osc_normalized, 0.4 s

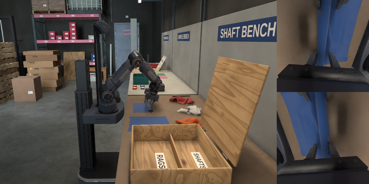R 390 -65 824, -31 0 -95, 95 0 -31, 40. L 390 77 825, -31 0 -95, -95 -1 31, 40. Base. Camera 295 -1817 1374, 1 97 -23, 100 -1 -1

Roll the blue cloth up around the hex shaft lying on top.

[-0.004, -0.004, 0.002, -0.003, 0.030, 0.002, 0.27, -0.003, -0.001, -0.001, 0.001, 0.028, 0.001, 0.27, 0.000, 0.000, 0.000]
